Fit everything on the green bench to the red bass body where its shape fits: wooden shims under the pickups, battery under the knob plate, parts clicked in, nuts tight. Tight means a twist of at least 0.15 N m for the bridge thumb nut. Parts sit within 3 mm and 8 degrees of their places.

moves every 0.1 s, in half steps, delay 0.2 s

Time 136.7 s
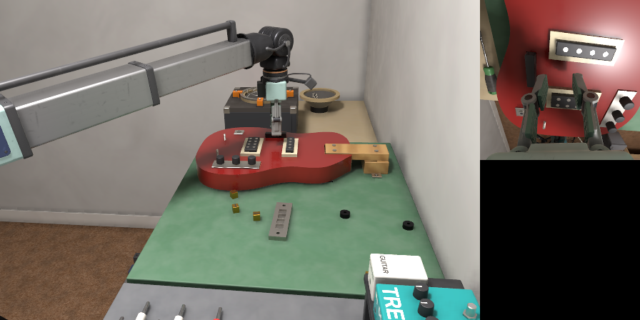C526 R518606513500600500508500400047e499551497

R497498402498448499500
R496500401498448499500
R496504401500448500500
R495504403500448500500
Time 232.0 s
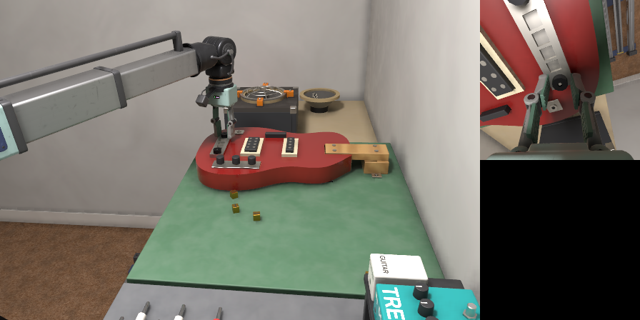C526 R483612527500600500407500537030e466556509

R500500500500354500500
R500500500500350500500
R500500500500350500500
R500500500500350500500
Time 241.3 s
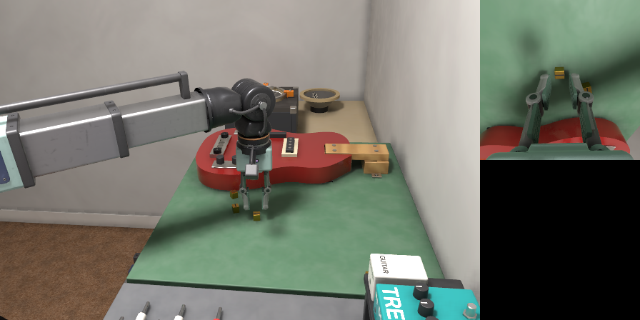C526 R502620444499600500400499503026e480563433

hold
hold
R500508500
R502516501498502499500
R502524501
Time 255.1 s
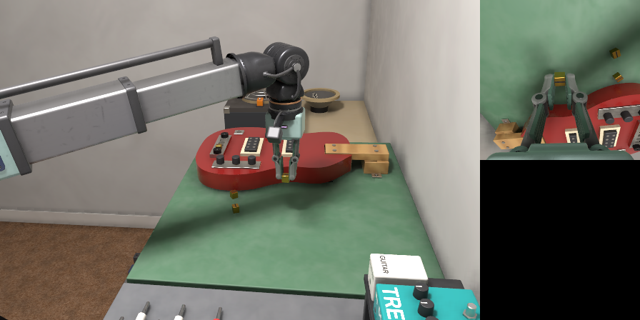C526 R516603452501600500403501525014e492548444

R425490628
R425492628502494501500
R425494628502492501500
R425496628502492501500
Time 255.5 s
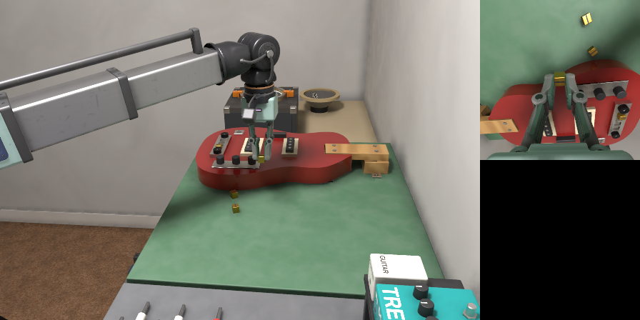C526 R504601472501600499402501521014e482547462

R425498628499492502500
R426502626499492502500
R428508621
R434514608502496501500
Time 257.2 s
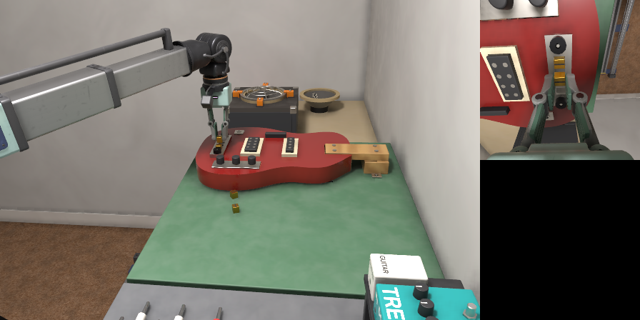C526 R480608513500600500401500515014e463553495

R500522500
R500520500
R500514500
R500508500
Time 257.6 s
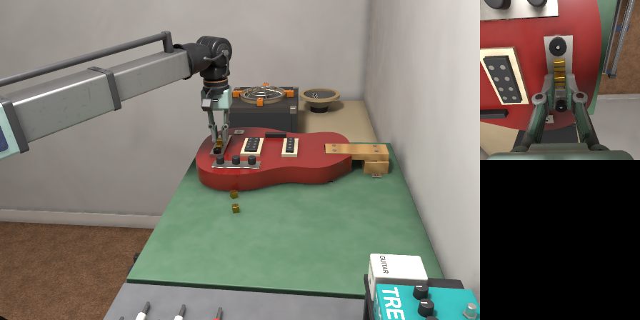C526 R480611513500600500401500515014e463555495

hold
hold
R500502500500498500510
R500502500500498500509
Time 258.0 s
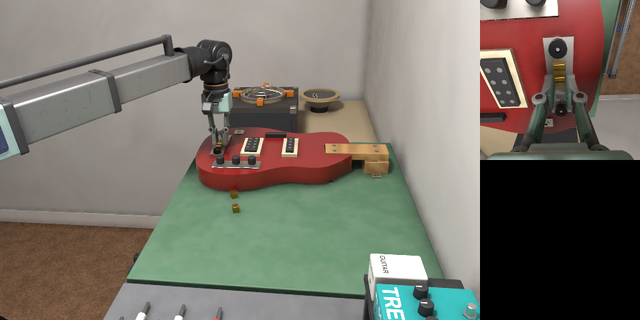C526 R480612513500600500401500515014e463556495

hold
hold
R500498500
R500488500
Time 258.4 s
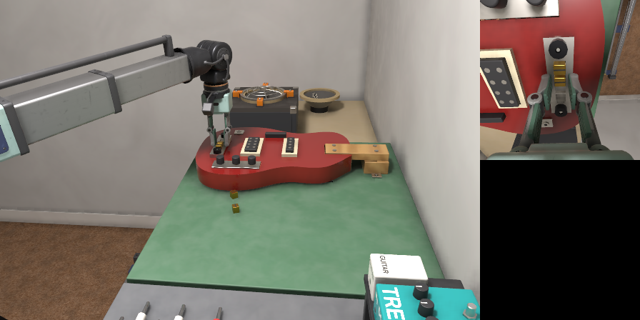C526 R480612513500600500401500514023e463556495

R501476498
R503466484
R506462463500496500500
R512468431500490500500
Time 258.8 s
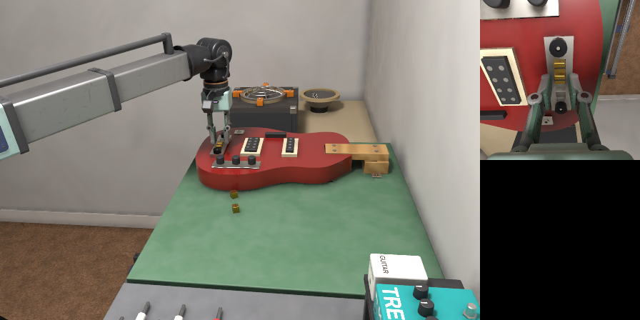C526 R481609512500600500401500514023e463554494

R518474400500484500500
R522484378500480500500
R522494367498478499500
R522504363498476499500
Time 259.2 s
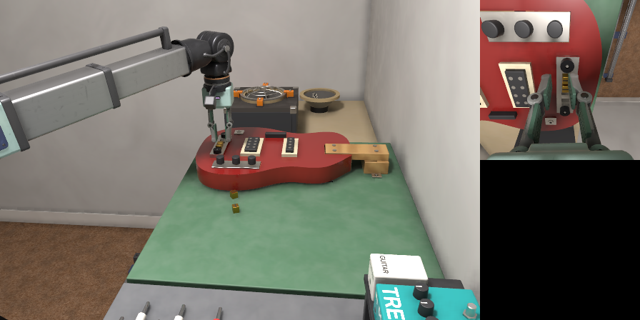C526 R483605499500600500400500507023e465550482

R522510363498474499500
R525516362500474500500
R524524363500474500500
R523534370500476500500
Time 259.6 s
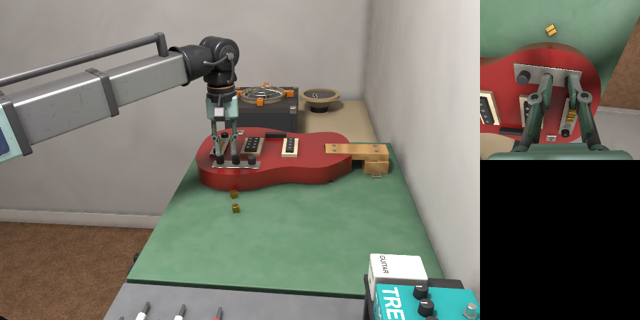C526 R487606477500600500400500493023e467551462

R521542380500478500500
R515550406498484499500
R512552433498488499500
R506548463
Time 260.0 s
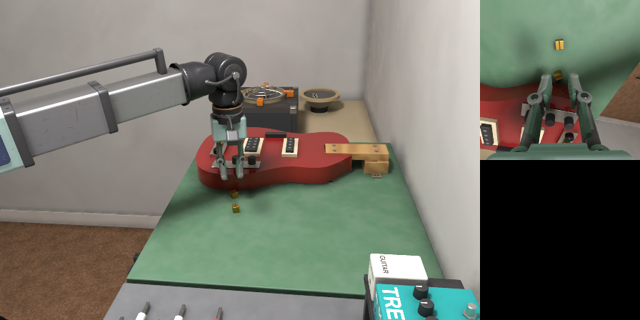C526 R490612457500600500402500481023e469556444

R504538482
R501526494
R501518498
hold
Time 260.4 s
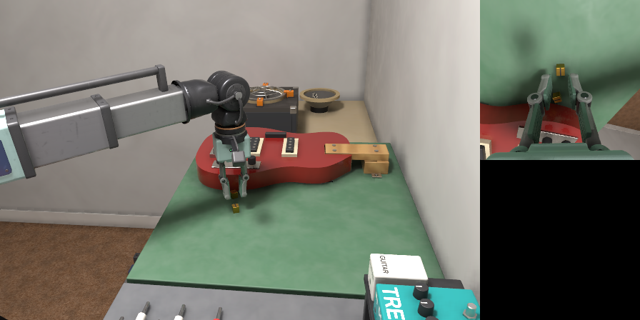C526 R491618453500600500402500478023e469562441

R500504500
hold
hold
R500498500500488500500
R500496500502474501500
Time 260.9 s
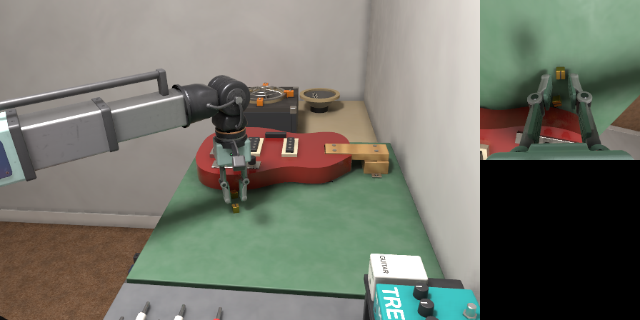C526 R491620453500600500402500478023e469563441

R500496500501462503500
R500496500499454502500
R500496500500450500500
R500496500500448500500
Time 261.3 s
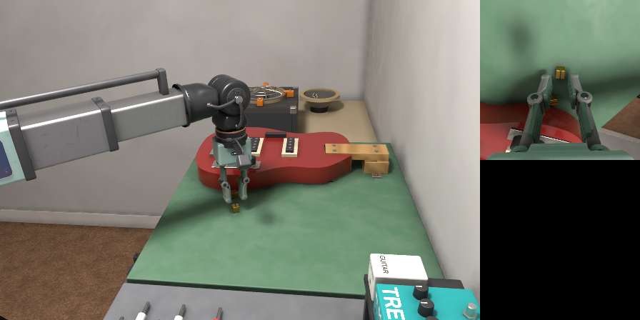C526 R491619453500600500408500462023e469563440

R500496500500448500500
R500496500500448500503
R500496500500448500500
R500496500500448500500
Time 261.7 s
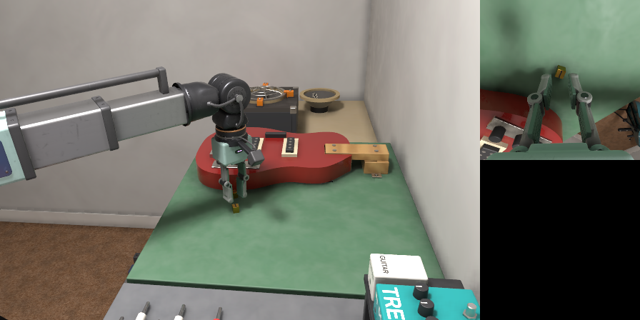C526 R491618453500600500422500437023e469562440

R500496500500448500500
R502496501500448500500
R502496501500448500500
R502496501500448500500
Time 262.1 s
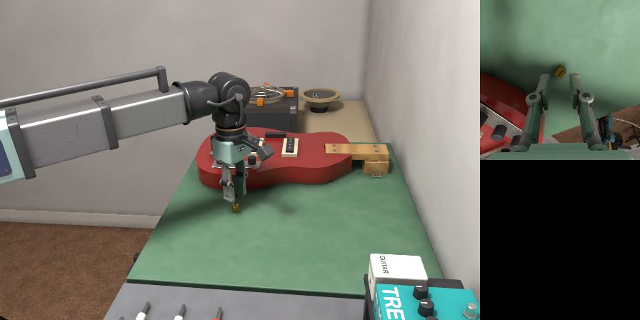C526 R491618453500600500443500418026e469562440

R500496500500448500500
R500496500500448500500
R500496500500448500500
R502496501500448500500
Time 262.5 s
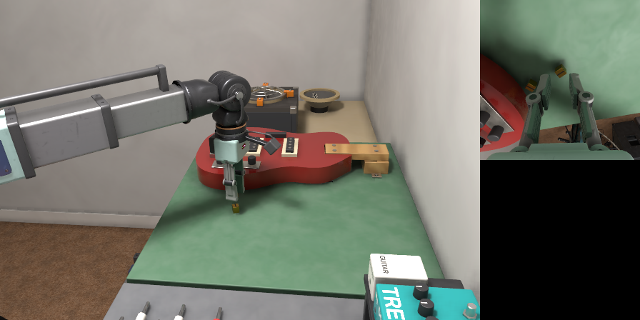C526 R491617453500600500469500405026e469561441

R502496501500448500500
R502498501500448500500
R502500501500448500500
R502504501500452500500
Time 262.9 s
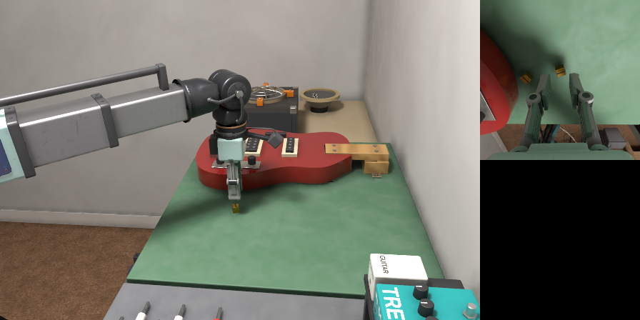C526 R491617453500600500498500400026e470560441

R502512501500464500500
R500518500
R500520500
R500516500
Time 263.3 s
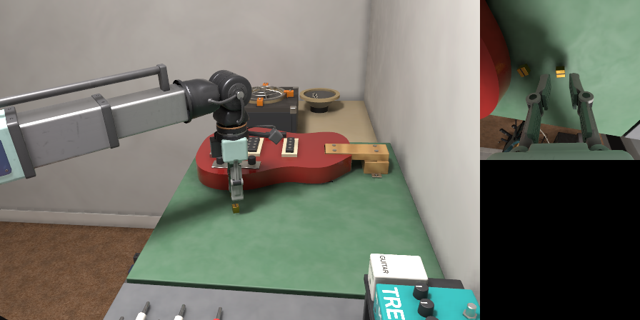C526 R492618453500600500520500402026e470562441

hold
R500504500
hold
hold
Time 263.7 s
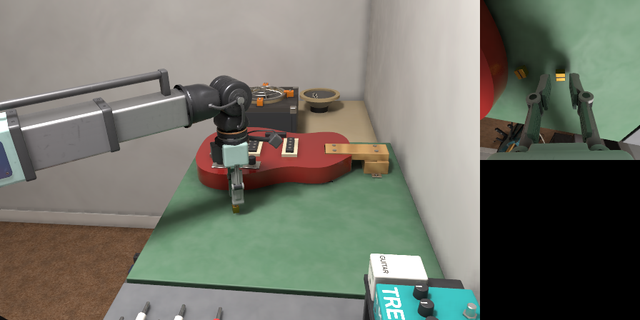C526 R492620453500600500521500402026e470563441

R501510498
R501520498
R501528498
R500528500
R500522500
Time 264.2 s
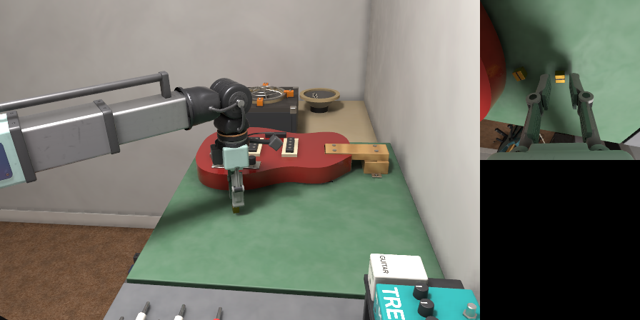C526 R492622453500600500521500402026e470565441

R498516499
R498510499
hold
R500502500
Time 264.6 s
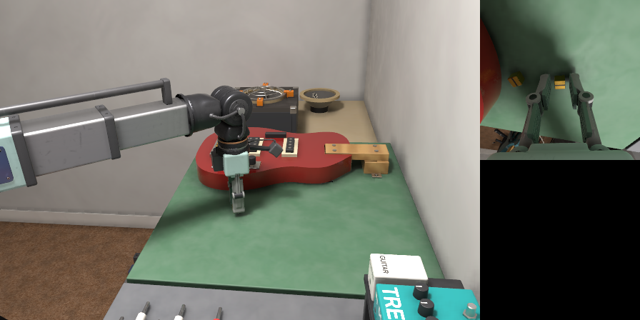C526 R492625453500600500521500402026e470568440

R500500500500500500474
hold
hold
hold
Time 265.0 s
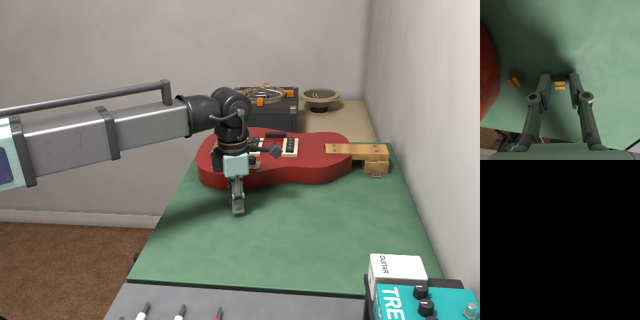C526 R492626453500600500521500402022e470568440

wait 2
R500498500
R500488500
R501472503
R498450514500492500500
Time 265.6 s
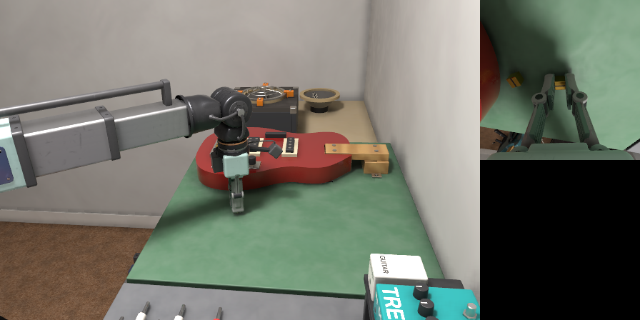C526 R492626453500600500521500402014e470568440

R495432529500482500500
R492430549500470500500
R491434562500460500500
R488446574500454500500
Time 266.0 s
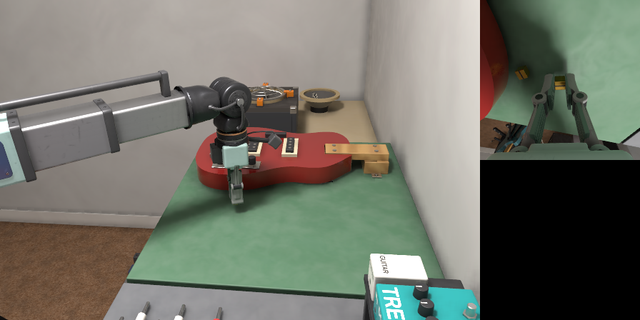C526 R491618455500600500526500403014e469560444

R487454580500452500500
R486462582500450500500
R486466586500450500500
R486470586499450502500
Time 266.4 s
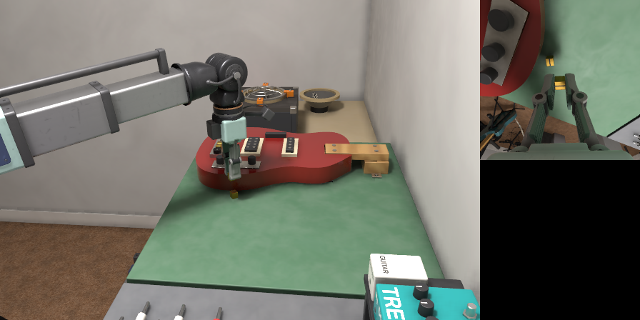C526 R489609467500600500549500413014e468553454

R485474588499450502500
R486478591500450500500
R486480591502450501500
R484482590502450501500
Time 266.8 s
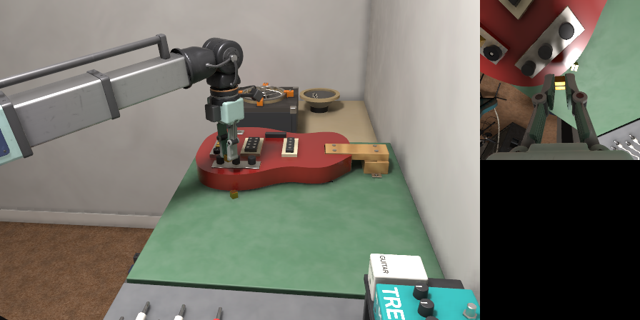C526 R487604480500600499571500429014e467549467

R484484590502450501500
R484488592500450500500
R485492593500450500500
R485498594500452500500
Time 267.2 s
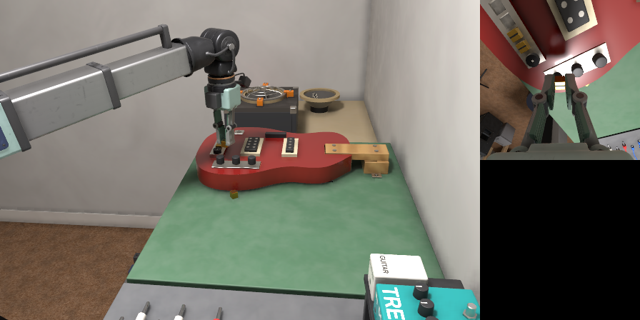C526 R485601495500600500587500452014e466547480

R485504593500454500500
R485514584502462501500
R489524570502472501500
R491530547
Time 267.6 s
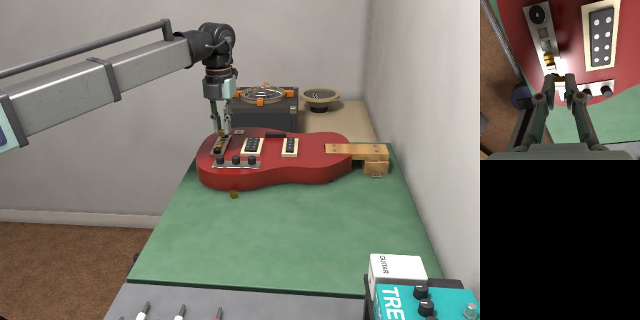C526 R483601510500600499597500476014e465547494

R497530525
R498524508
R499518502
hold
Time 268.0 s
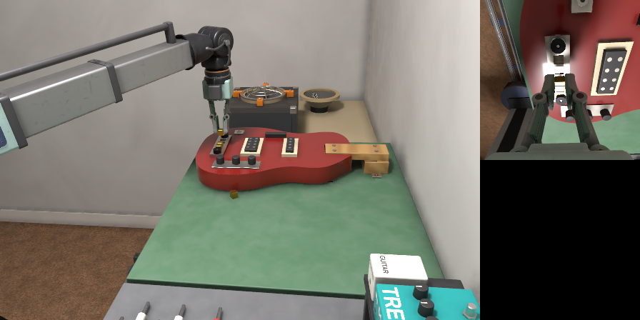C526 R481606517500600500599500485014e465551499

hold
hold
hold
R500504500498500499500
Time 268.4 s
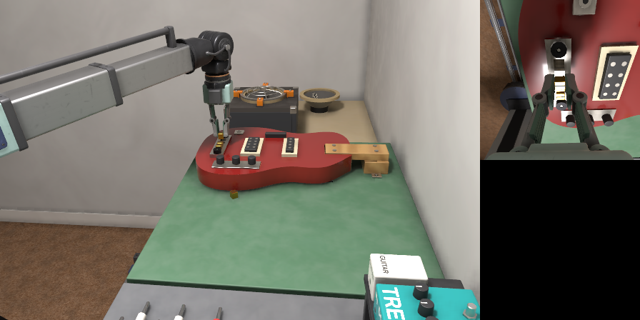C526 R481607517500600500599500485014e464552499

R500510500
R500516500
R500518500
R500518500
R498518499
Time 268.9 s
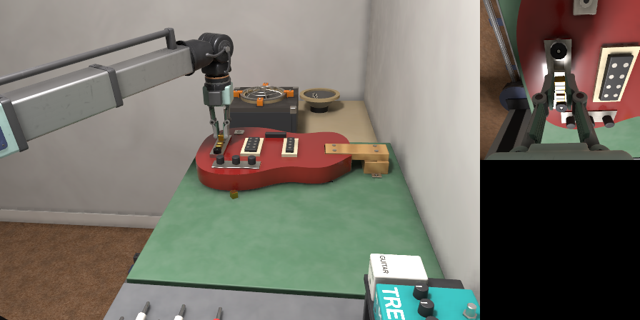C526 R481609517500600499599500485014e464554499

R500516500
hold
R500508500
hold
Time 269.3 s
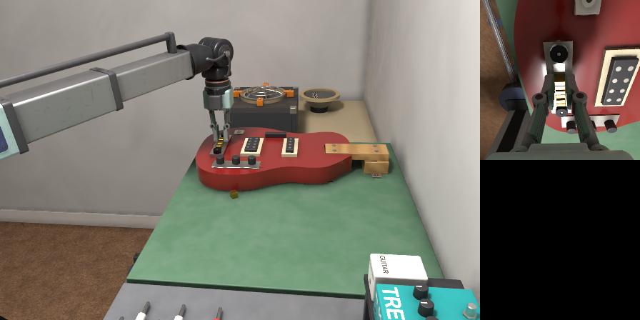C526 R481612517500600499599500485014e464556499

hold
R500502500500500500510
R500502500500500500509
hold
hold
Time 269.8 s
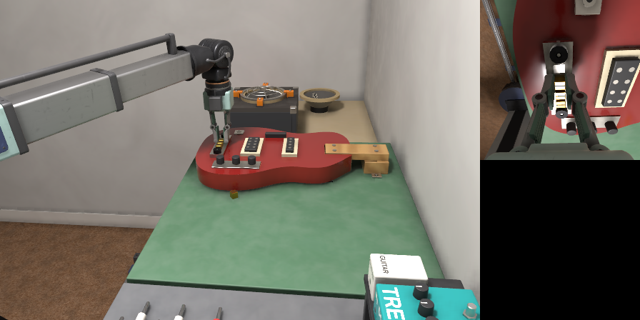C526 R481612517500600500599500485024e464557499

R500492500
R500482500
R500464500
R500446500
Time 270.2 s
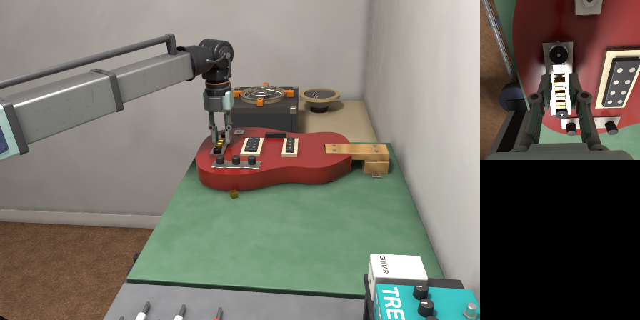C526 R481612517500600500599500485023e464556499

R500438496
R502440486500498500500
R507454461500494500506
R512470431500486500500
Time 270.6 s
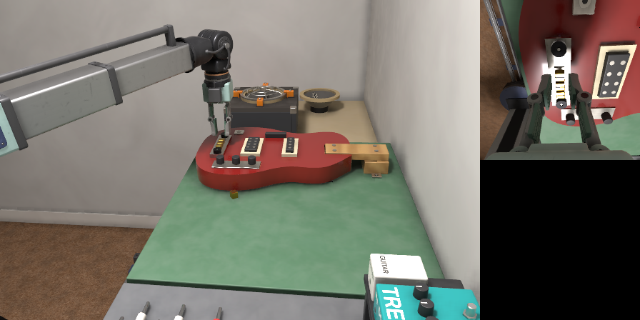C526 R481604517500600500599500485023e464548499

R518484400500478500500
R521498380500472500500
R523510370500468500500
R525520366500466500500
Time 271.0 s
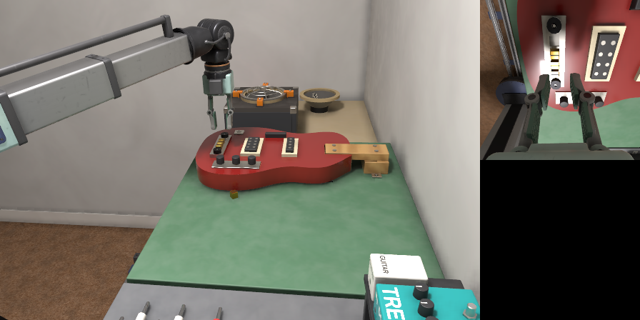C526 R483599506500600500600500493029e466545487

R525528366500466500500
R524538368500466500500
R522548378498468499500
R520556392498472499500
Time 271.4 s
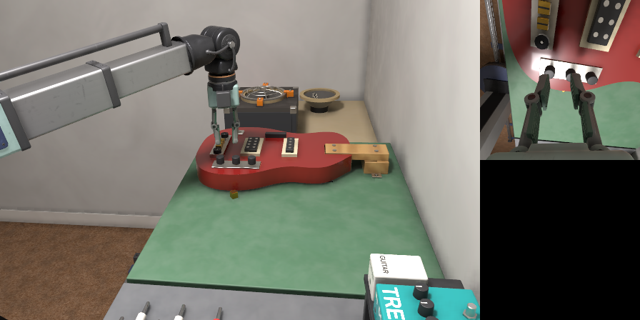C526 R487602485500600500599500512029e468548467

R514564418498480499500
R508566451
R505560476
R502548492500498500500
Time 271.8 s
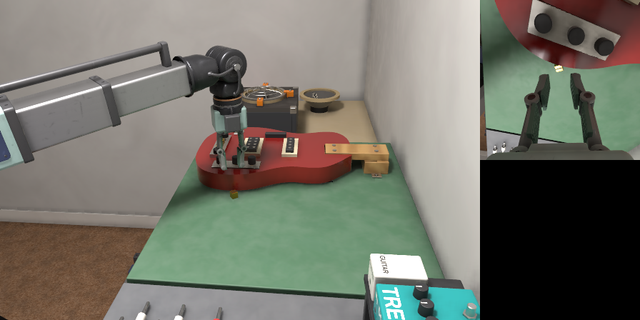C526 R490611468500600500597500526029e469557454

R502534496
R500522500
R500514500
hold
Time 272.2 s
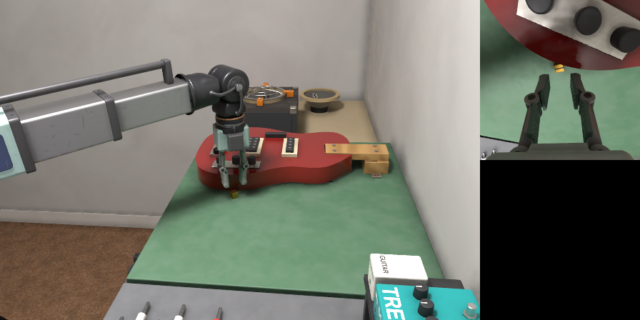C526 R490618466500600500596500527029e470562453

hold
hold
R498504504500512500503
R497508507500522500500
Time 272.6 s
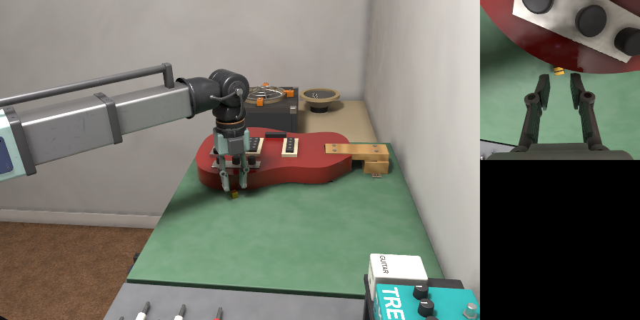C526 R490620466500600500596500527029e469563453

R494514513500532500500
R496516514500534500500
R498522510500526500500
R497524505
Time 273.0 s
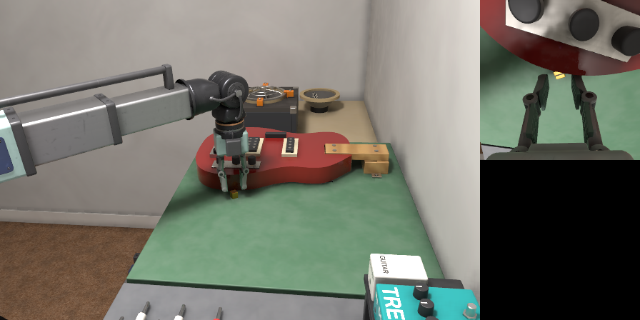C526 R490621468500600500599500514032e469565454

R499524502
R499518502
hold
hold
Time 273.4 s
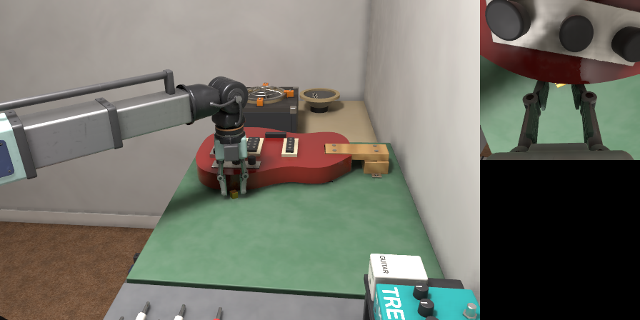C526 R490625469500600500600500507032e469568455

hold
R500500500500500500468
hold
hold
hold
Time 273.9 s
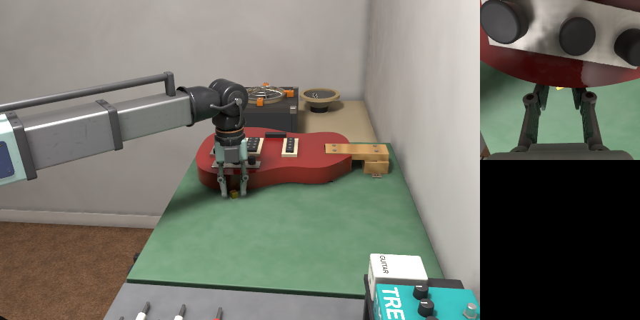C526 R490626469500600500600500507029e469568455

hold
hold
R500494500
R500484500
R500464500
